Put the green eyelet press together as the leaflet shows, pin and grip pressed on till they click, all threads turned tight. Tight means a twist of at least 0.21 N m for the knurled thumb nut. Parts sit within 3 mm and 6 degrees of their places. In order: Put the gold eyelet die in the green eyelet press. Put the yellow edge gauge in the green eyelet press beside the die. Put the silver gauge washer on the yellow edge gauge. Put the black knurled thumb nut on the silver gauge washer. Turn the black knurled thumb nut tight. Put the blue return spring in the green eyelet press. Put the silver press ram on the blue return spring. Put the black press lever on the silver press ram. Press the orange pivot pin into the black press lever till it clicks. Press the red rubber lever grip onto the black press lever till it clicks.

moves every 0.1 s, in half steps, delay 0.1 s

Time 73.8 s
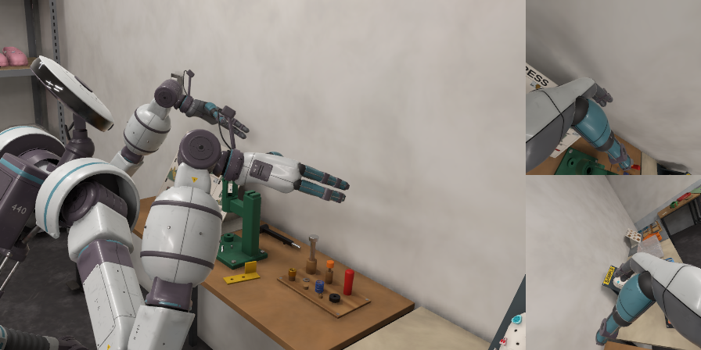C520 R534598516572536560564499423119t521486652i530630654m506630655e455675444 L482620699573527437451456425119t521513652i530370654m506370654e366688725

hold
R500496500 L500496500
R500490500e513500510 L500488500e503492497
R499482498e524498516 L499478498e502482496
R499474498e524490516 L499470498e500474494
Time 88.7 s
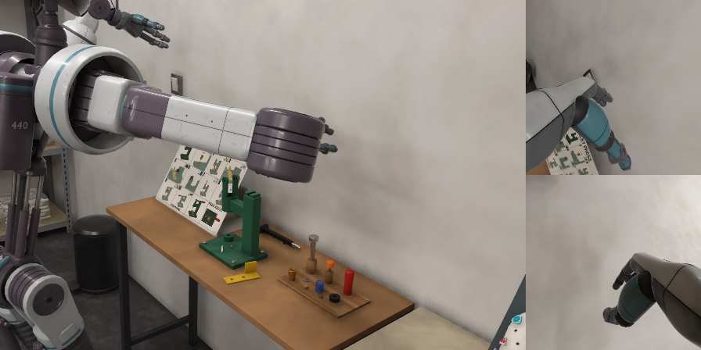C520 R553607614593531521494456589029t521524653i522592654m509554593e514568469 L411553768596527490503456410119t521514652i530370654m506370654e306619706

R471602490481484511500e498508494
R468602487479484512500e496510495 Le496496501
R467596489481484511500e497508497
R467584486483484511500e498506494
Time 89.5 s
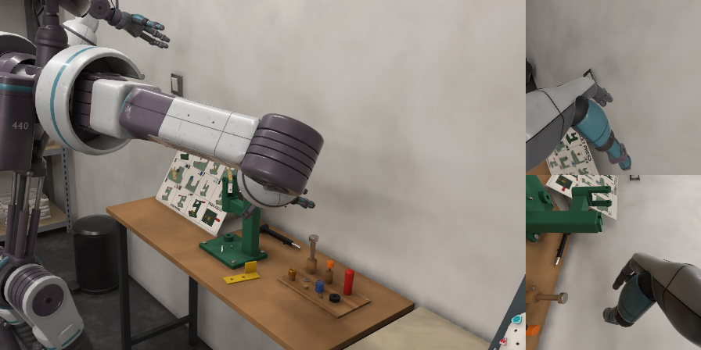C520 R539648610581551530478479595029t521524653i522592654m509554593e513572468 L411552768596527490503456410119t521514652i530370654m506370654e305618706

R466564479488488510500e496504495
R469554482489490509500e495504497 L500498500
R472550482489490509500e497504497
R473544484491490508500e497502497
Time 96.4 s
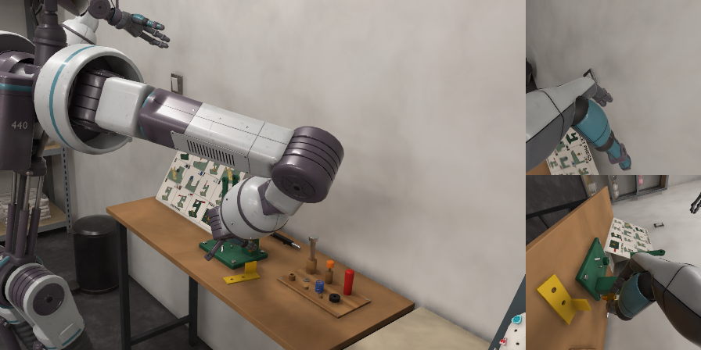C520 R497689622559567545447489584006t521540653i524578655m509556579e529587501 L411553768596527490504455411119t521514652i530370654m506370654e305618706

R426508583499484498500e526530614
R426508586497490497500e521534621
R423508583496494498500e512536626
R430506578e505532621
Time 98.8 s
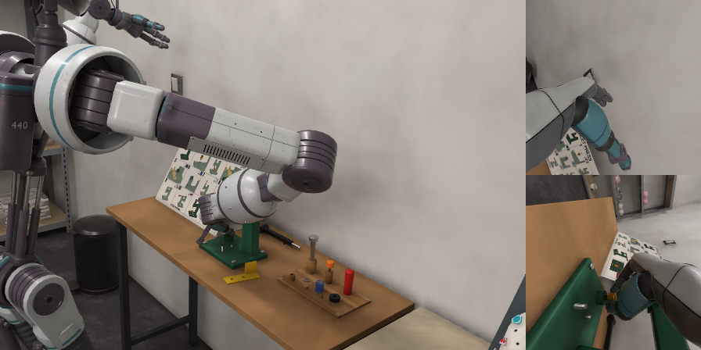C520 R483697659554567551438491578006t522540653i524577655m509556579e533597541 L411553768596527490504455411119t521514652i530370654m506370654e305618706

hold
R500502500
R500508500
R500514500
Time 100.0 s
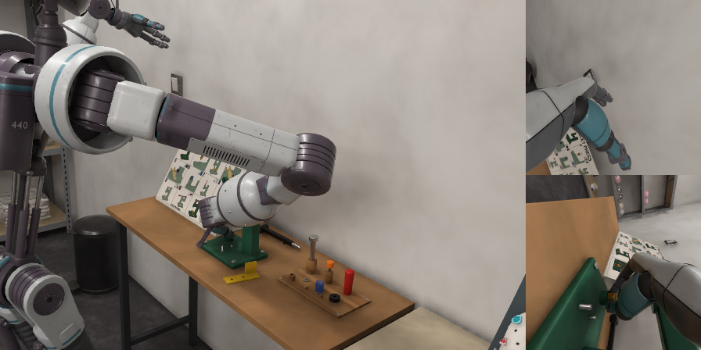C520 R483700659554567551438491578006t522540653i524577655m509556579e532599541 L411553768596527490504455411119t521514652i530370654m506370654e305618706

R500500500498500501500t500499500i500499500
Ri500501500
hold
Rt501500500
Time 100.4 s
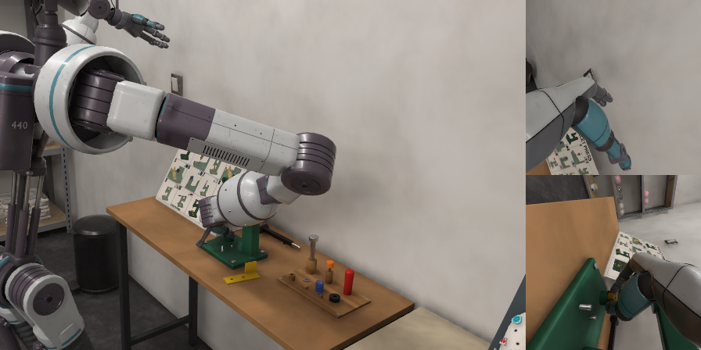C520 R483700659553568551438491578009t521538653i524579655m509556579e533599541 L411553768596527490504455411119t521514652i530370654m506370654e305618706

R500500500502500499500t500499500i500501500
Rt500495500i499504500m500500501
Rt500491500i499507500m500499506
Rt500493500i499505500m500498509
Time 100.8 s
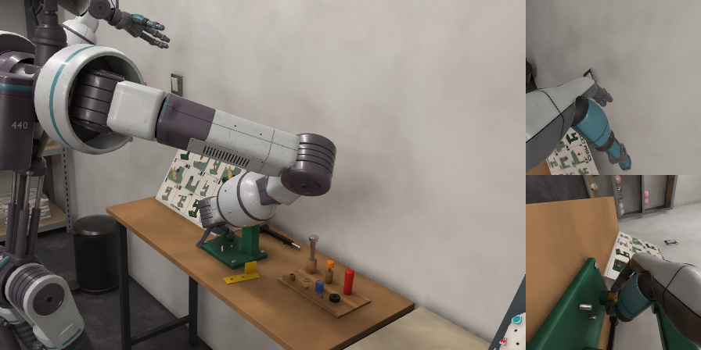C520 R483700659554567551438491578014t521535653i523582655m509555580e532599541 L411553768596527490504455411119t521514652i530370654m506370654e305618706

Rt500497500m500499509
R499498498t500501500i500498500m500500507
R491488489t500502500m500500503
R479474478m500500503
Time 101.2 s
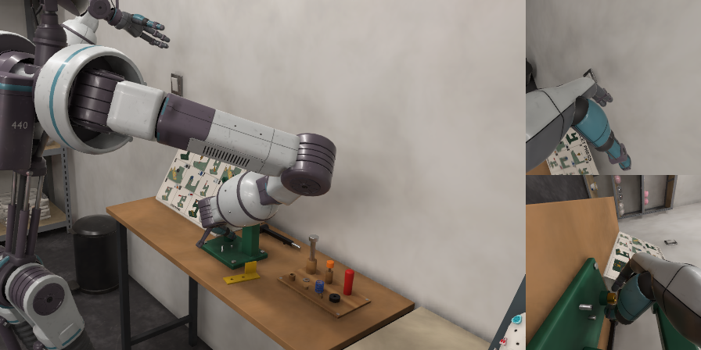C520 R482699658554567551438491578018t521531653i523585655m509554591e533599540 L411553768596527490504455411119t521514652i530370654m506370654e305618706

R470460465m500501502e505482478
R470456452503502500500e503484466
R493472427509510498500e497498432
R517492405515514496500e488510403
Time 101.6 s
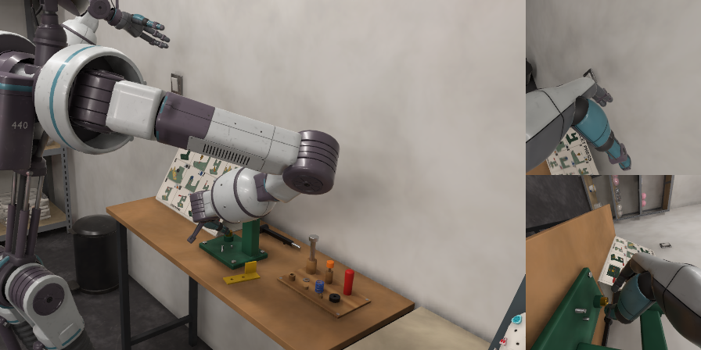C520 R477691648555566551440489579017t521532653i523584655m509555593e533596532 L411553768596527490503455411119t521514652i530370654m506370654e305618706

R532502392518516493500e482510389
R536504391519518492500e479504395
R535506392519518492500e477500404
R534506395519518492500e477496414
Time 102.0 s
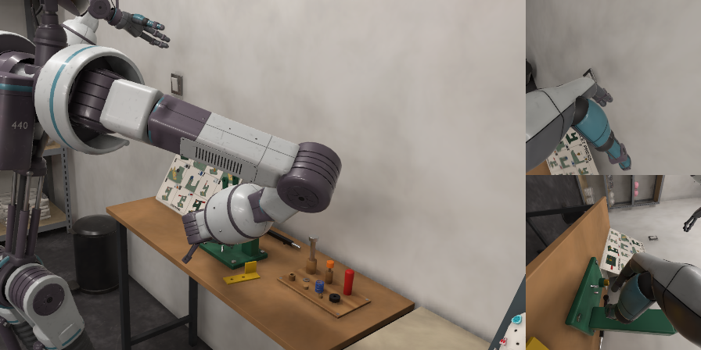C520 R484691628563557552448482584017t521532653i523584655m509555593e530597514 L411552768596527490503456411119t521514652i530370654m506370654e305618706

R537508395519518492500e479494426
R537512404518516493500e482494442
R532526439513512494500
R526538478
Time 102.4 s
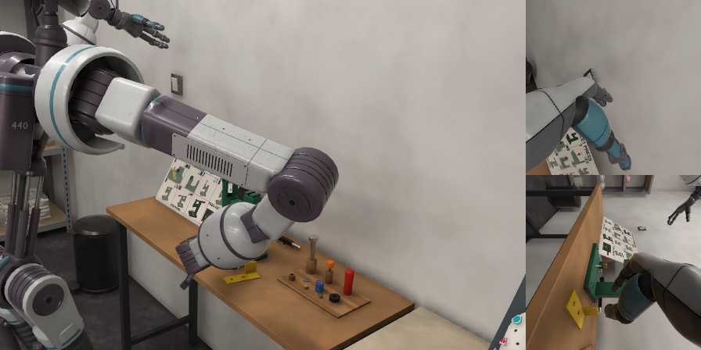C520 R492693607572547551457472586017t521532653i523584655m509555593e526596497 L411552768596527490503455411119t521514652i530370654m506370654e305618706

R514530498
hold
R500502500
hold
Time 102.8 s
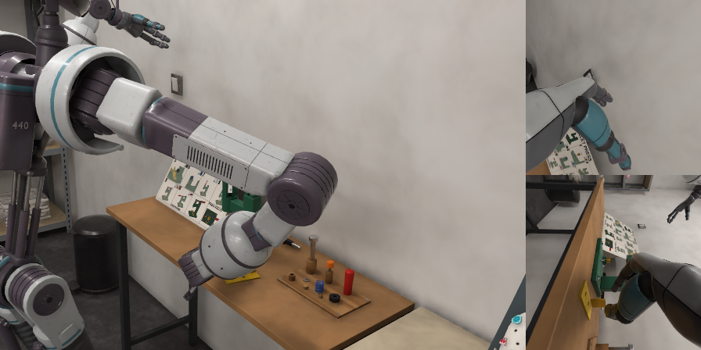C520 R494697607573546551458472586017t521532653i523584655m509555593e526598499 L411553768596527490504455411119t521514652i530370654m506370654e305618706

hold
hold
hold
hold
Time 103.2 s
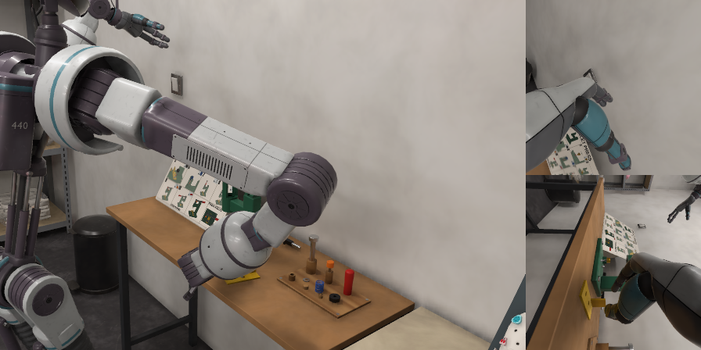C520 R494697606573546550458472586017t521532653i523584655m509555593e526598499 L411553768596527490504455411119t521514652i530370654m506370654e305618706

R505506503i500498500
R511514507t500504500i500495500
R517520511i500494500
R519524513t500504500i500495500
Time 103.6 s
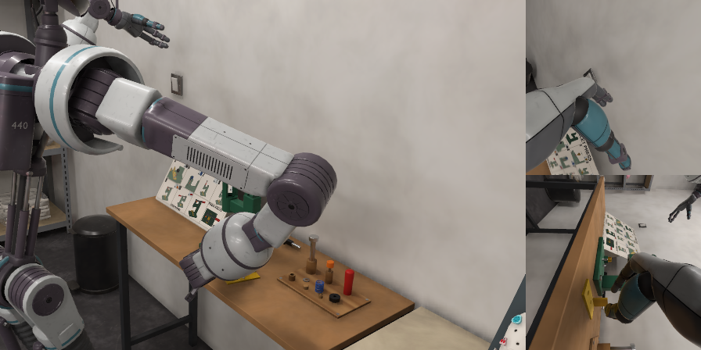C520 R496699607573546550458472586014t521534653i523581655m509555593e526599500 L411553768596527490504455411119t521514652i530370654m506370654e305618706

R517522514t500503500
R515518511t500503500i500499500
R508510506500502500500t500501500i500497499
R503504500t500505499i501493498m500500498
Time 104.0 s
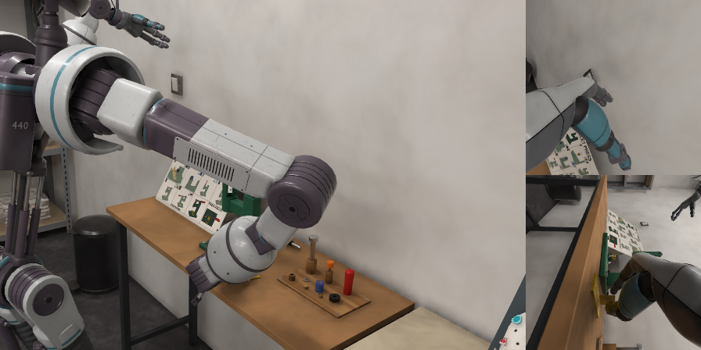C520 R499703610573546550458472586008t522538653i523577655m509555593e526601502 L411553768596527490504455411119t521514652i530370654m506370654e305618706

Rt500501500i500501500m500499500
Rt500502500i500499500
Rt500499501i500502501m500500501
Rt500503501i500497501
Rt500504500
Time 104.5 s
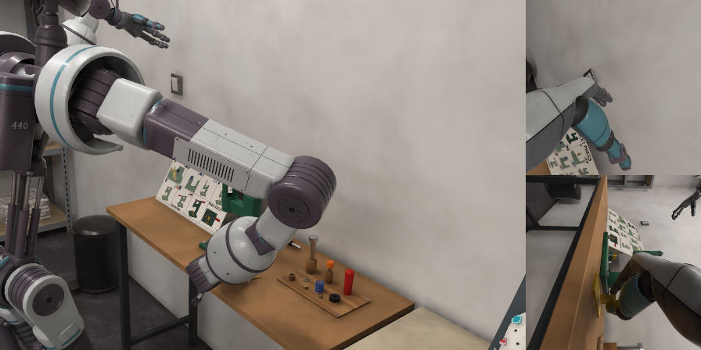C520 R499703610573546550459472587005t522540653i524575655m509554593e526601503 L411553768596527490504455411119t521514652i530370654m506370654e305618706

Rt500506500i501495500
Rt500506500i501493500
Ri501496500
Rt500505500i500499499
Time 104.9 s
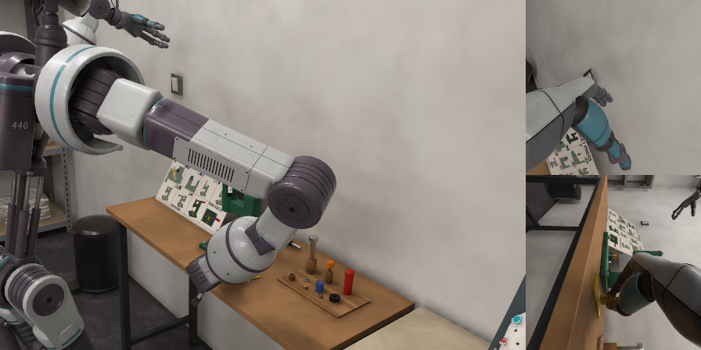C520 R499703610573546550459472587000t522546654i524570656m509554593e526601503 L411553768596527490504455411119t521514652i530370654m506370654e305618706

Rt500503499i501494498
Rt501508497i502488497m500500497
Rt501512495i502483495m500499496
Rt501514495i502483494m500500496
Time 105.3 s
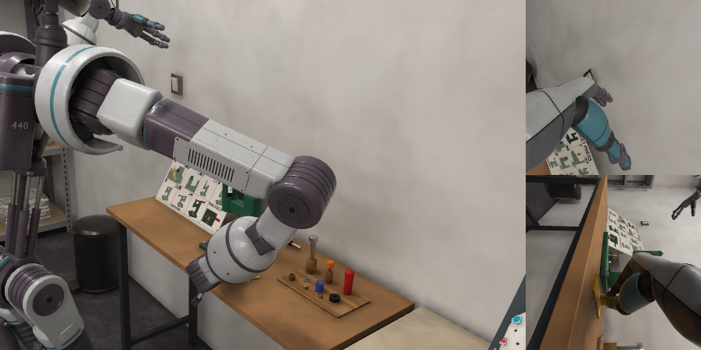C520 R499703610573546550459472587000t522547653i525568656m509554591e526601503 L411553768596527490504455411119t521514652i530370654m506370654e305618706

Rt502515495m500500496
Rm500500496
Rm500500496
Rm500500496
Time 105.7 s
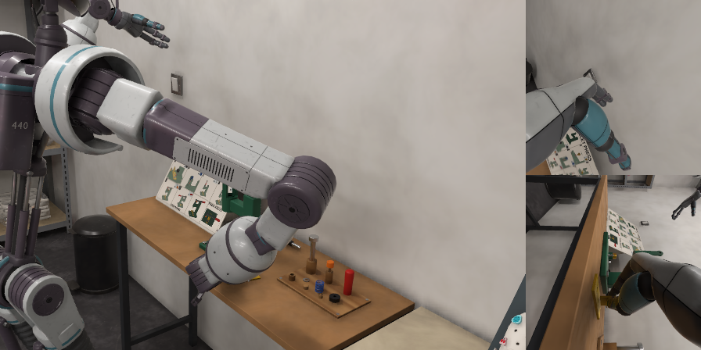C520 R499703610573546550459472587000t521547653i525566655m509554585e526601503 L411553768596527490504455411119t521514652i530370654m506370654e305618706

R500498500
R500484500m500500496
R497468503500498500500
R480456517500494500500e502478493
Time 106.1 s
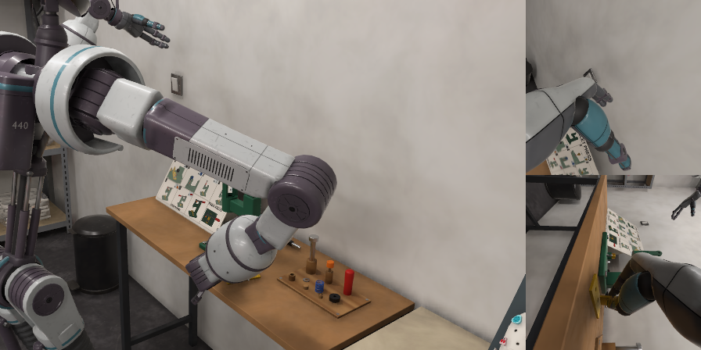C520 R499700610573546550458472587000t522547653i525566655m509554580e526599501 L411553768596527490504455411119t521514652i530370654m506370654e305618706

R459452532500488500500m500502498e505484506
R442456549501482502500e507496520
R433470557501478502500e509508529
R428474563500476500500e509514542
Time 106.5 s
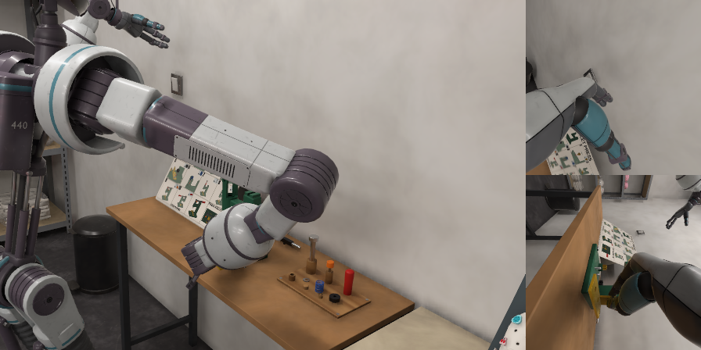C520 R490692618568546557450472582000t522547653i525566655m509556578e527597503 L411553768596527490504455411119t521514652i530370654m506370654e305618706

R425482560500478500500e508520550
R428488563500482500500e507528564
R442496565500488500500e506532569
R481502558500494500500e504518551
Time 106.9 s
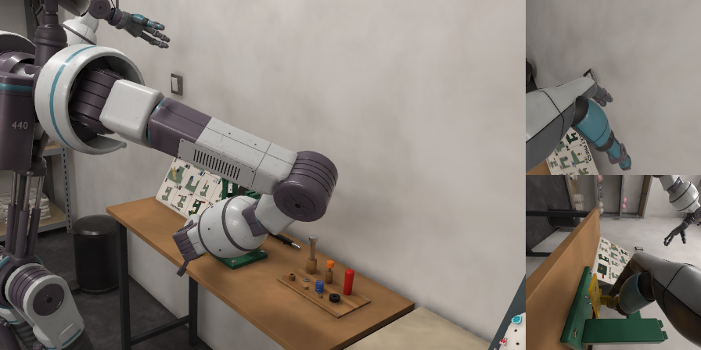C520 R474689632560546566439472574000t522547653i525566655m509556578e529602514 L411553768596527490504455411119t521514652i530370654m506370654e305618706

R520506549e505502530
R537504537500498500500
R532506525
R520502514
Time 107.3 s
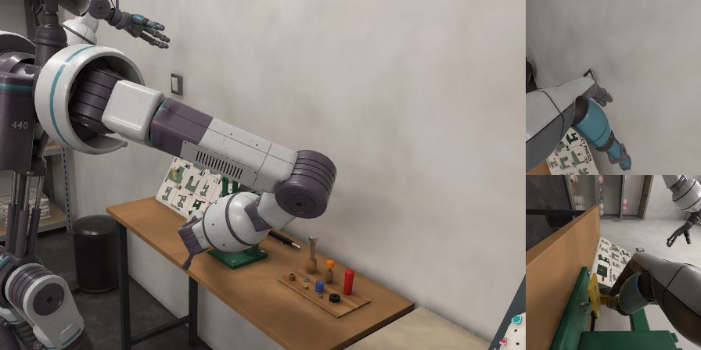C520 R478690642558546567438472573000t522547653i525566655m509556578e530604522 L411553768596527490504455411119t521514652i530370654m506370654e305618706

hold
hold
hold
hold
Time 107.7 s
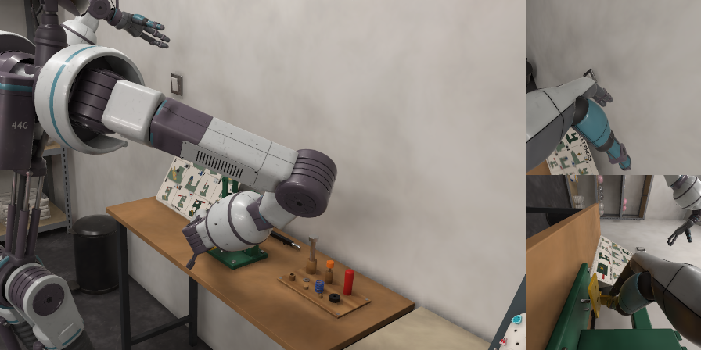C520 R479690643558546567438472573000t522547653i525566655m509556578e530604522 L411553768596527490504455411119t521514652i530370654m506370654e305618706

hold
R514502514492500496500
R527506529484500493500
R532506535482498491500i502486495e510478531
R527508529485498494500e509480529
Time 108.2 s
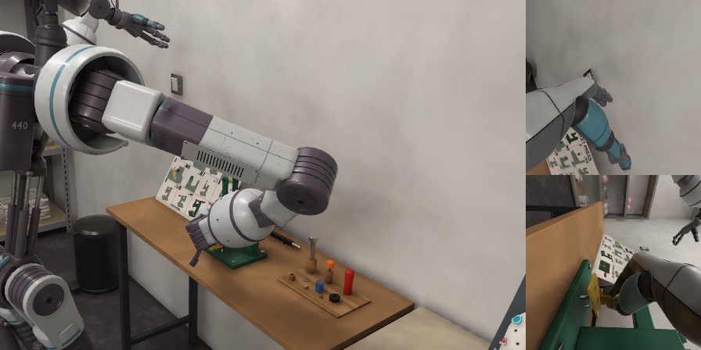C520 R483691647560549564437480575000t522547653i525566655m509556578e531601526 L411552768596527490504456411119t521514652i530370654m506370654e305618706

R520508520492500496500
R512514511
R504520502
R500524500
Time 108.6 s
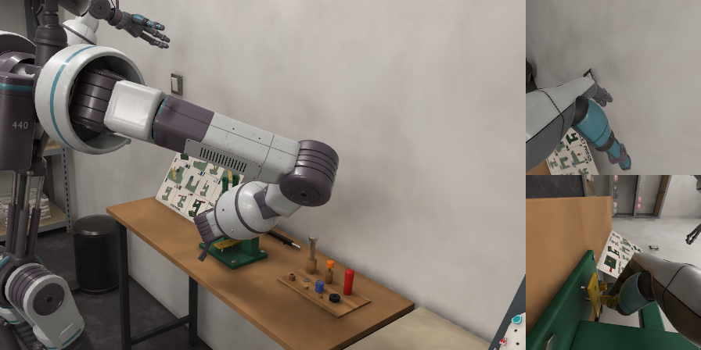C520 R487694651561550561436485576000t522547653i525566655m509556578e532600529 L411553768596527490504455411119t521514652i530370654m506370654e305618706

R500522500
R500516500
R500508500
hold
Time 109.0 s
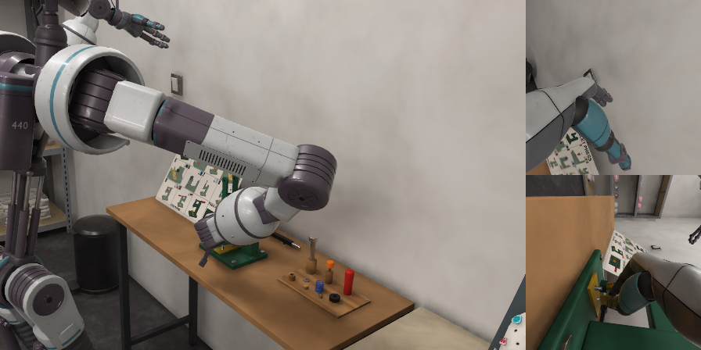C520 R487698651561550561436485576000t522547653i525566655m509556578e531603530 L411553768596527490504455411119t521514652i530370654m506370654e305618706

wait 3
Rt500508498i501493498
R500500500498500501500t501500500i500499500
Rt500499500i500501500
hold
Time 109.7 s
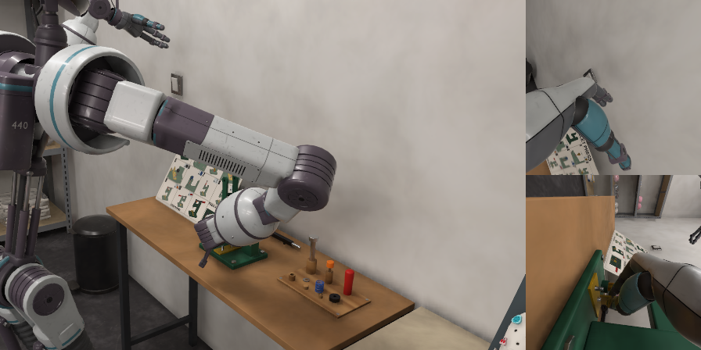C520 R487699651561551561436485576000t522546654i525567656m509556578e531603530 L411553768596527490504455411119t521514652i530370654m506370654e305618706

Rt500500499i500502500
Rt500500499i499507501
R500500500502500499500t500496499i499509499m500500501
Rt500495500i498516500m500499506
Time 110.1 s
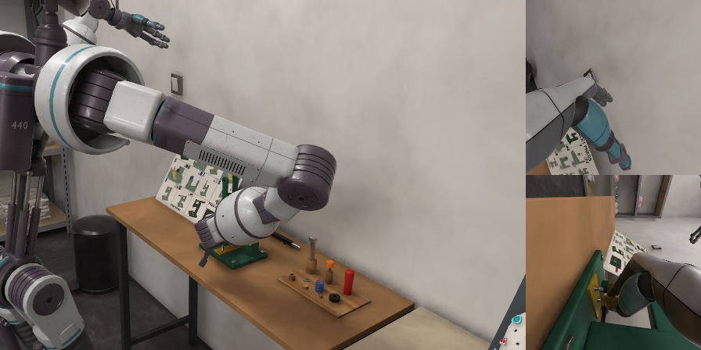C520 R487699651561551561436485576000t522543653i525566655m509556578e531603530 L411553768596527490504455411119t521514652i530370654m506370654e305618706

Rt500496500i499509499m500500507
Rt500499500i500502499m500499509
R499500498t500502500i500497500m500501505
R494494492i500497500m500500503
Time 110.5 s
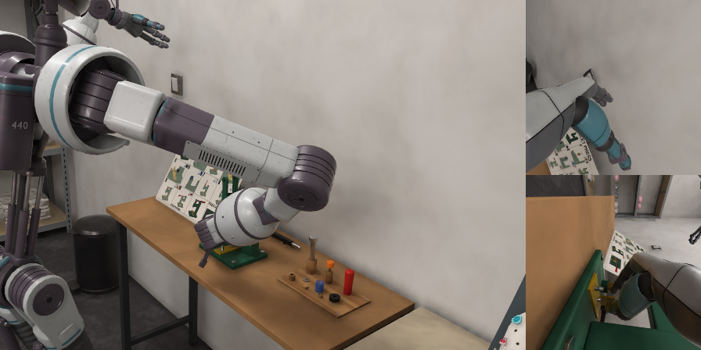C520 R487699651561550561436485575006t522539653i524577655m509555588e531603530 L411553768596527490504455411119t521514652i530370654m506370654e305618706

R486488486m500500503e502492493
R478480477e502490490
R472476474m500500502
R474480472m500499502
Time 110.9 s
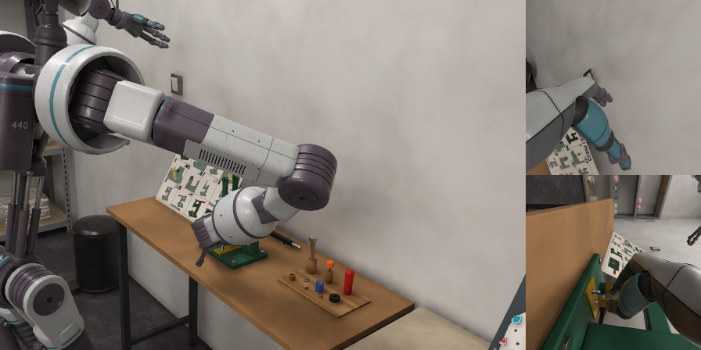C520 R484696648561550562436485575004t522541653i524575655m509555591e531602529 L411553768596527490504455411119t521514652i530370654m506370654e305618706

R479482478
R488490489
hold
R500500500
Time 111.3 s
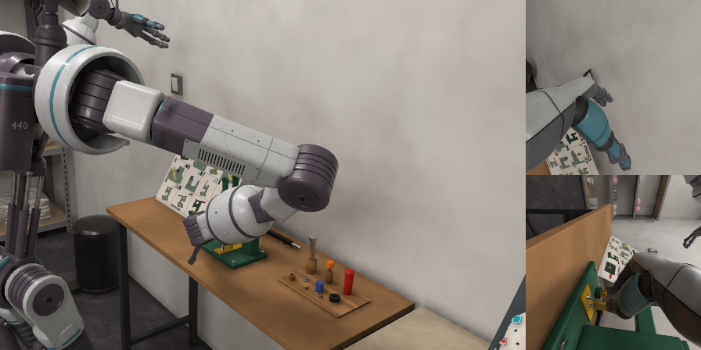C520 R480692643561550561436485576003t522541653i524575655m509554593e531602525 L411553768596527490504455411119t521514652i530370654m506370654e305618706

hold
hold
Rt499494502i499508502
Rt499478503i498526503
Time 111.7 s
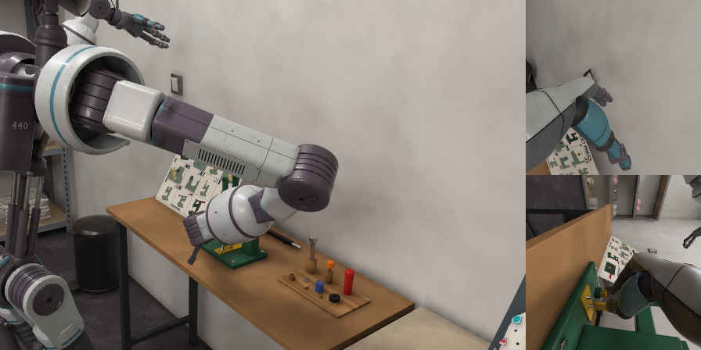C520 R480692643561550561436485576006t521540654i523577656m509554593e531602525 L411553768596527490504455411119t521514652i530370654m506370654e305618706

Rt500461502i498538501
Rt501456498i499542496
Rt501468495i500528494
Rt500483496i500514496
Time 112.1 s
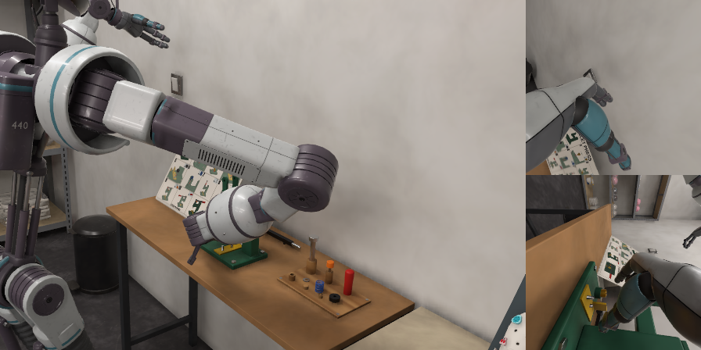C520 R480693643561550561436485576076t522493654i521625654m509554593e531602525 L411553768596527490504455411119t521514652i530370654m506370654e305618706

hold
hold
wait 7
R512504480495508504500
R525506455492516509500e499484467
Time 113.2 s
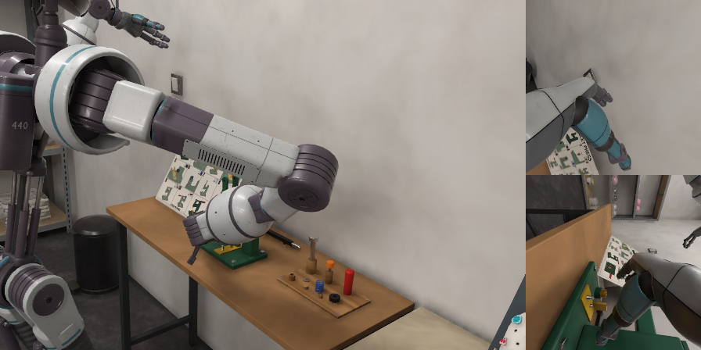C520 R480692643561550561436485576086t521486652i521630653m509554593e531602525 L411553768596527490504455411119t521514652i530370654m506370654e305618706

R536508431488522513500e497476447
R541510418486526514500e494472437
R541512413484530516500e493472433
R545506417483530517500e490466432
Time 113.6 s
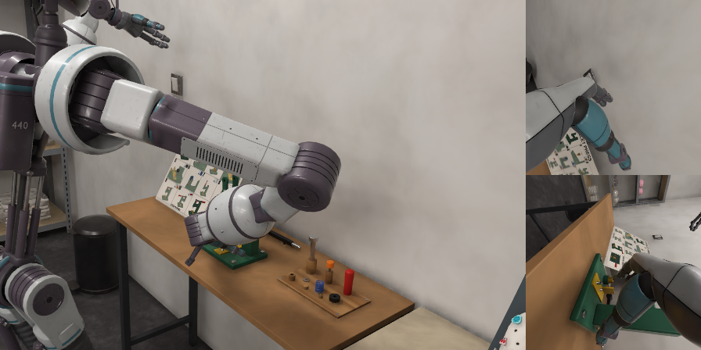C520 R487695629564560547449487585085t521486652i521630653m509554593e531597515 L411553768596527490504455411119t521514652i530370654m506370654e305618706

R552506422481528518500e490460432
R561498430483528517500e487454432
R568492438481528518500e486450434
R577484446481526518500
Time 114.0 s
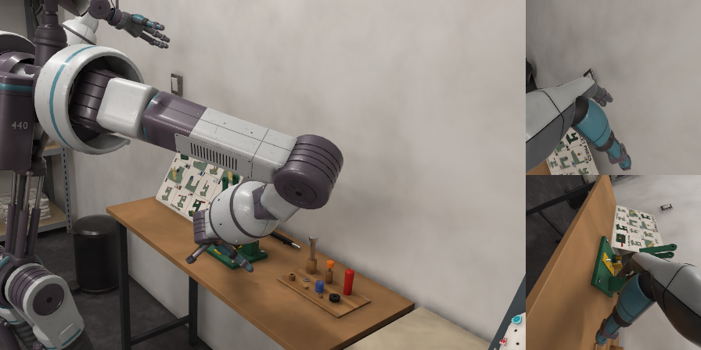C520 R497696612563573526470493595085t521486652i521630653m509554593e528589500 L411553768596527490504455411119t521514652i530370654m506370654e305618706

R585482455479526518500
R593478461479526518500
R595476467479526518500
R595474470479524518500
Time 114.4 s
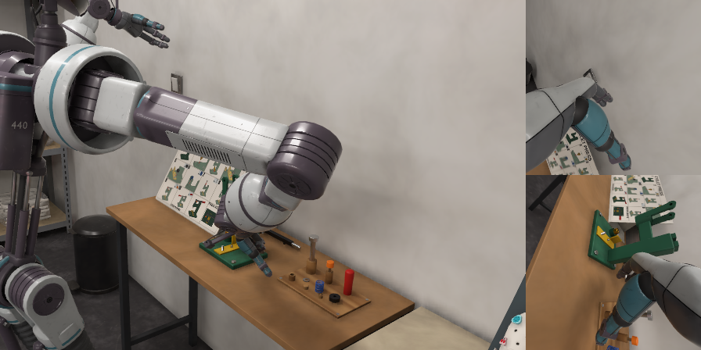C520 R515693600556583503489504599085t521486652i521630653m509554593e524579487 L411553768596527490504455411119t521514652i530370654m506370654e305618706

R595476473477524517500
R590478474476524518500
R579488473476524518500
R566498473477522517500
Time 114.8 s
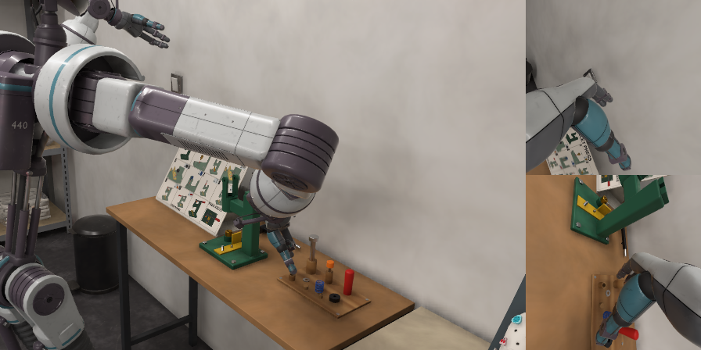C520 R534689592543588480505520598085t521486652i521630653m509554593e522575482 L411553768596527490504455411119t521514652i530370654m506370654e305618706

R543522482483514511500
R518538493491508505500
R503530497
hold
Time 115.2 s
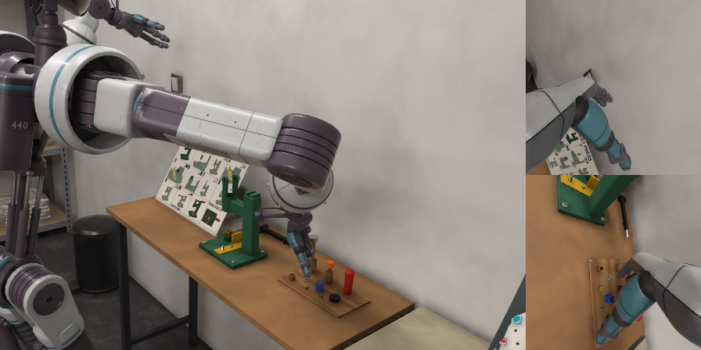C520 R543692588532588465513532594085t521486652i521630653m509554593e524575486 L411553768596527490504455411119t521514652i530370654m506370654e305618706

R500500500
hold
hold
hold
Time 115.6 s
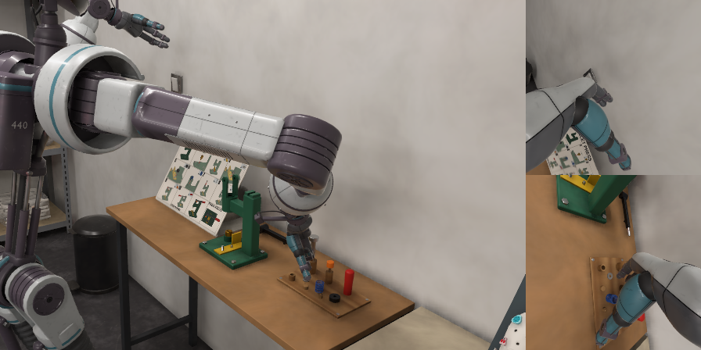C520 R543694587532588465514532594085t521486652i521630653m509554593e524575487 L411553768596527490504455411119t521514652i530370654m506370654e305618706

hold
hold
hold
hold
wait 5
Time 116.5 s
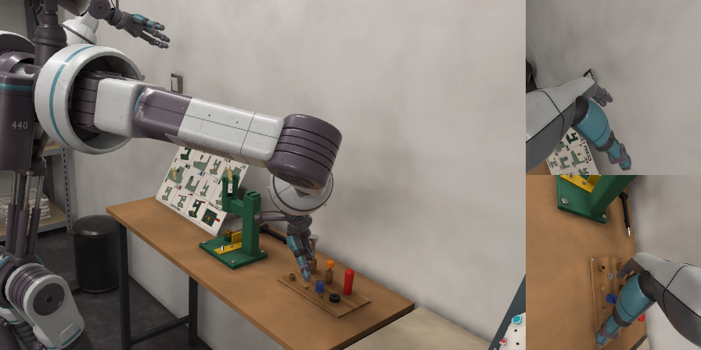C520 R543694588532588465514532594085t521486652i521630653m509554593e524575487 L411553768596527490504455411119t521514652i530370654m506370654e305618706

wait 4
R497510497
R495522497498498501500
R493530498e508504519
R495530497e508502519
R497526500499500498500
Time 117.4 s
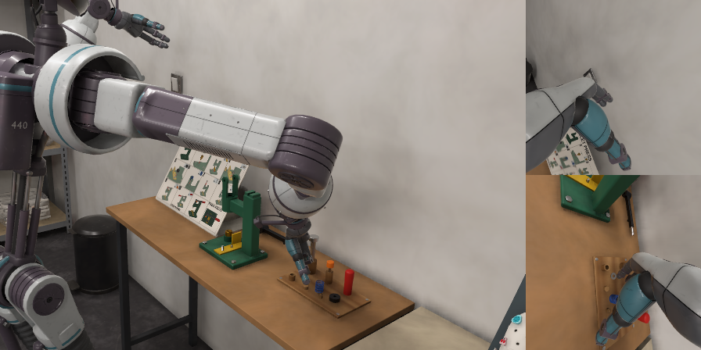C520 R542698587532588465513533593085t521486652i521630653m509554593e525576488 L411553768596527490504455411119t521514652i530370654m506370654e305618706

R499520498
R499512496
R495510488
R492508481i502500500
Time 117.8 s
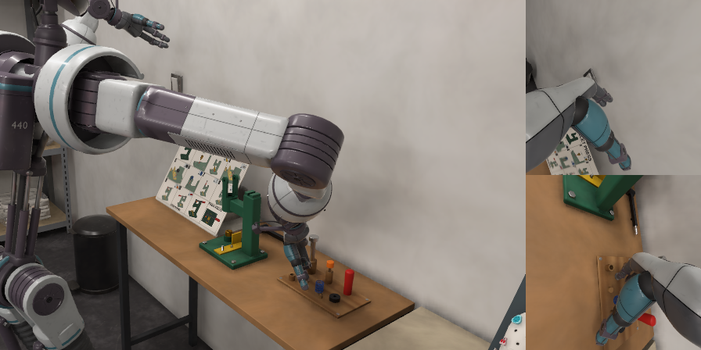C520 R542701587533588465513533594085t521486652i520629652m509554593e526576490 L411553768596527490504455411119t521514652i530370654m506370654e305618706

R491504476i504499501
R493498482
R497488490i504496502
R499476496i503496502
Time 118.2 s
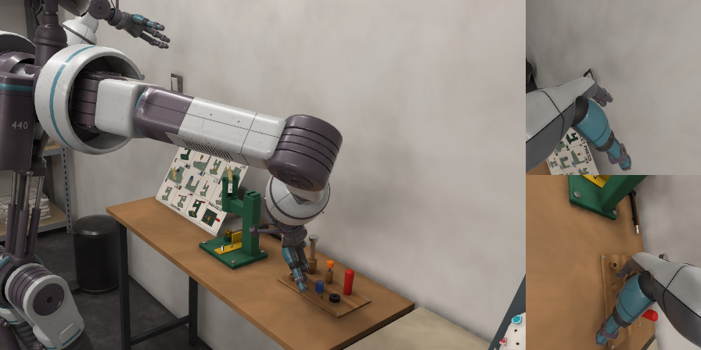C520 R540701584533588465513532594087t521486652i521632652m509554593e524576487 L411553768596527490504455411119t521514652i530370654m506370654e305618706

R500468497i500499501
R499478498i499500500
hold
hold
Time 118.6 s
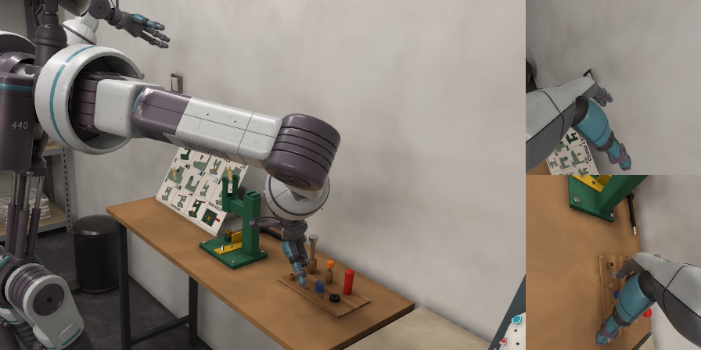C520 R540696583532588464513533593085t521486652i522628653m509554593e523575484 L411553768596527490504455411119t521514652i530370654m506370654e305618706

hold
R500488500t500502500i499498500
R500476500t500505501i499495501
R500464500501502502500t500507501i499493501
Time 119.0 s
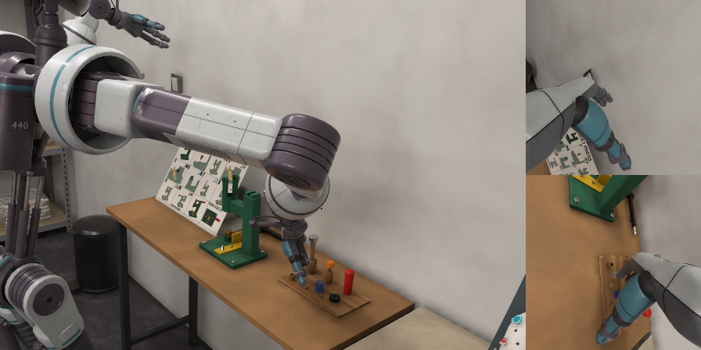C520 R540694583532587464513534593082t521488652i522627653m509554593e522574483 L411553768596527490504455411119t521514652i530370654m506370654e305618706

R500460500504506502500t500509501i500491501
R501468502506512500500t500510501i500490501
R504482502508516501500t500510500i500490500
R504494502511518501500t500511500i500490500
